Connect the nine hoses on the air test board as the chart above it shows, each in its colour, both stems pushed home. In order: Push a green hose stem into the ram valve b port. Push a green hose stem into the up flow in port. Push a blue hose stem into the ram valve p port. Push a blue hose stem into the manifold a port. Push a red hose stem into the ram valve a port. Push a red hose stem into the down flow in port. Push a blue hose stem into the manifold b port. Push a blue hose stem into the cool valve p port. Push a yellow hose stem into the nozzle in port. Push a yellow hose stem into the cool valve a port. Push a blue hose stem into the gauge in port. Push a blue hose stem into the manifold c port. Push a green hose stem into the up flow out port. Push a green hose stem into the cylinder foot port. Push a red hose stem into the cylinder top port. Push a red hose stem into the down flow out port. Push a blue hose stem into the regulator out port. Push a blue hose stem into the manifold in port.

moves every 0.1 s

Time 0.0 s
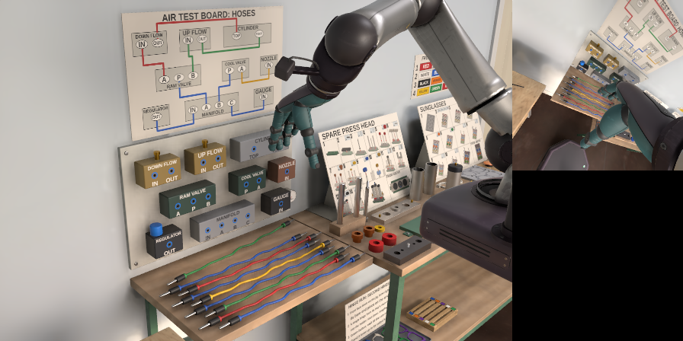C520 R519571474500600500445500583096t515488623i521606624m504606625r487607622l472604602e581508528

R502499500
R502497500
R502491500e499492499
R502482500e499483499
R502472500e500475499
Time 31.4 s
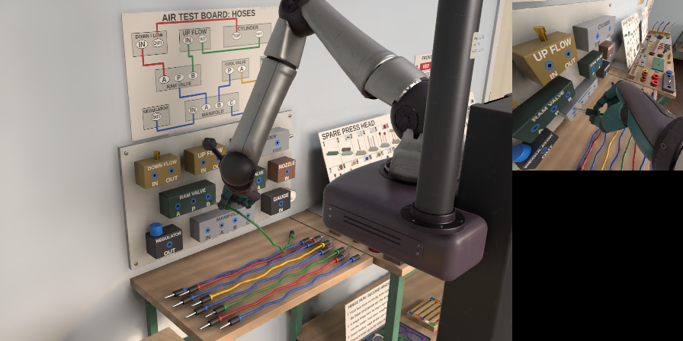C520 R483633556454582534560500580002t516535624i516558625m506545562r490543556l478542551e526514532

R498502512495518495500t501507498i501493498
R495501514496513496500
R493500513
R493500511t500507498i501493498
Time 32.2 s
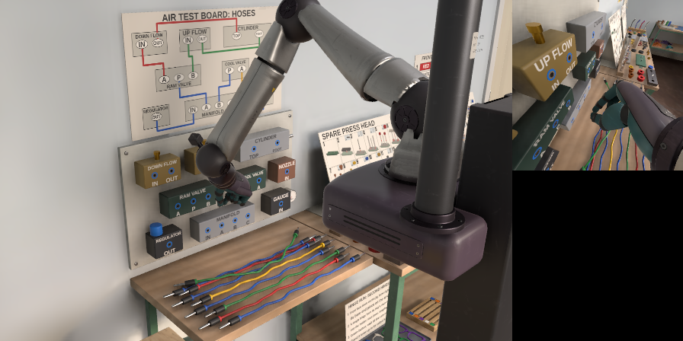C520 R480634562467587537575500566000t515539624i516554625m507543570r490541562l479539556e525517533

Rt500504500i501496500
Rt500506498i500494498m500501500
Rt501513496i502487495m500500497r500500497l500500498
Rt502518493i503481492l501500497
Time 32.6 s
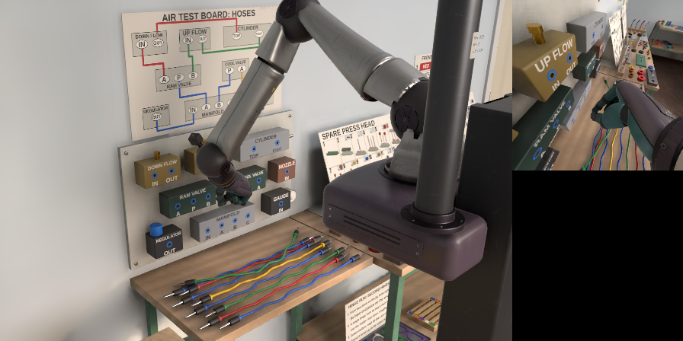C520 R480634562467587537575500566000t515541624i517552625m506544573r490540565l479539559e525517533

Rt501509497i502491497m500500497r500500497
Rt500503499i500496499m500500497r500500498l501500498
R503499498t500499499i499500499m500500499r500500499
R504499495t500493500i499507500m500500502r500500502l500500501
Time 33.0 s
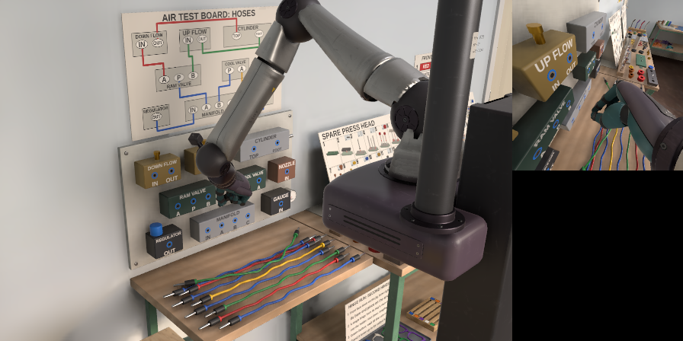C520 R480634562467587537575500566000t514541624i517552626m506543569r490540562l479539556e525517533

R503499489t501489500i499512500m500500505r500501503l500500503
R500499483
R493500476t500493500i499507500r500500502
R486500470t500498500
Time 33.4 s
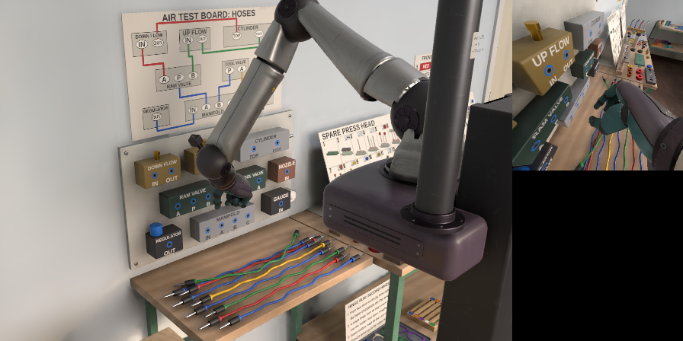C520 R480634559467586537575500566007t515531624i516563626m507543574r490541565l479539559e523517532

R482500467
R480499467
R483499472
R487499479
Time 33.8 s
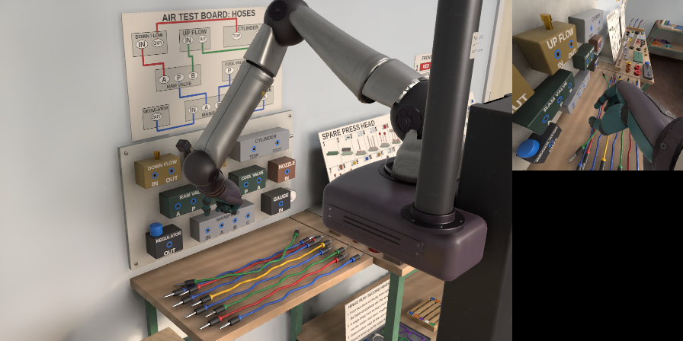C520 R474634548467586538575500567009t515530624i516564625m507544574r490540566l479539559e518519528

R493500487
hold
hold
hold
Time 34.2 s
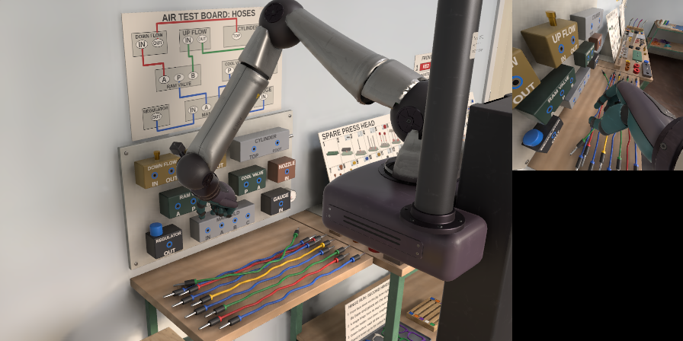C520 R472634545467587538575500566009t515530624i516564625m507544574r490540566l479539559e516519526

hold
R501502500500498500500
R500505500500494501500
R499511500501489501500
R497517500501484502500
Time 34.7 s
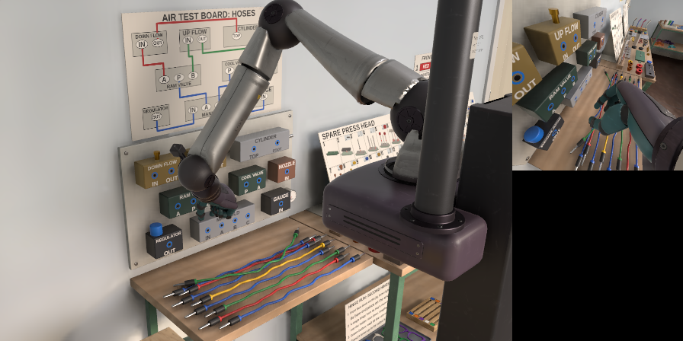C520 R471636545465586536572500570009t515530624i516564625m507544574r490540566l479539559e516520526

R497522500502480502500
R496526500502477502500
R496527500502475502500
R495528500501475502500
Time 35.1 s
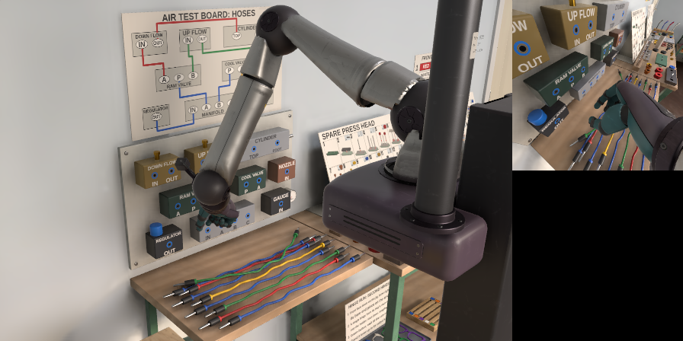C520 R470642545457585530557500582009t515530624i516564625m507544574r490540566l479539559e514524527

R495527500501475503500
R496528500501475503500
R495528500501474503500
R495528500500474503500
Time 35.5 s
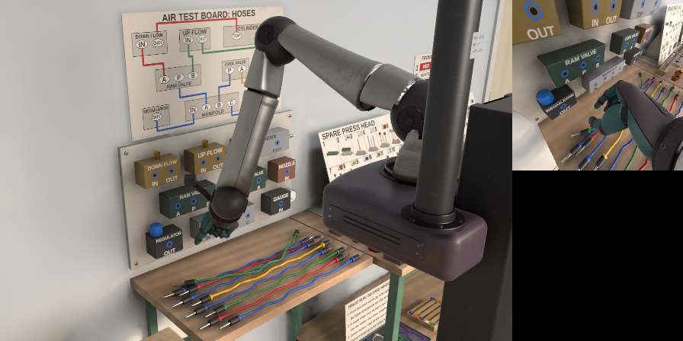C520 R467652545447583517530500595009t515530624i516564625m507544574r490540566l479539559e514529529

R495528500500474503500
R495528501500475503500
R495528501500475503500
R494528500500475503500
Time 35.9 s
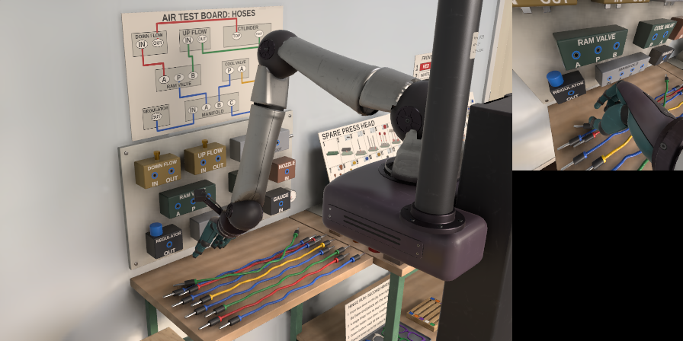C520 R465661544443582502503500600009t515530624i516564625m507544574r490540566l479539559e515537533

R494529501500477503500
R494530500500479502500
R495528500500484502500
R496523500500489501500
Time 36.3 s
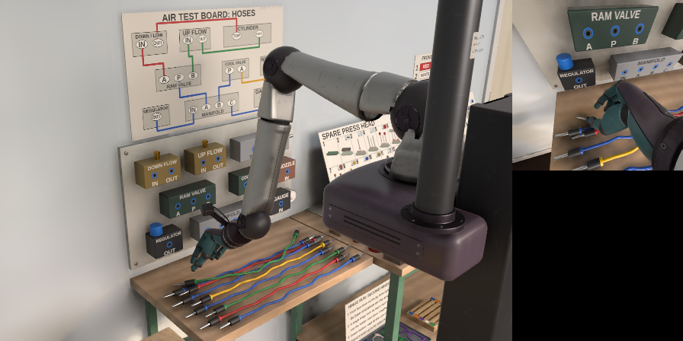C520 R462670543442581488480500598009t515530624i516564625m507544574r490540566l479539559e518545537

R497514500
R499507500
hold
hold
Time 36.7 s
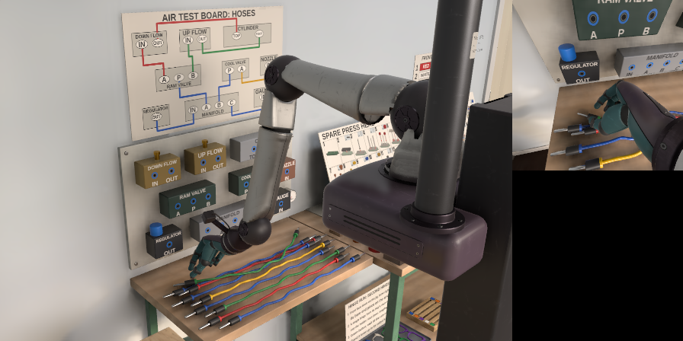C520 R461674543442580485475500597009t515530624i516564625m507544574r490540566l479539559e519549538

R501499500
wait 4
R500498500
hold
hold
R501499500
hold
hold
R501503502500499501500
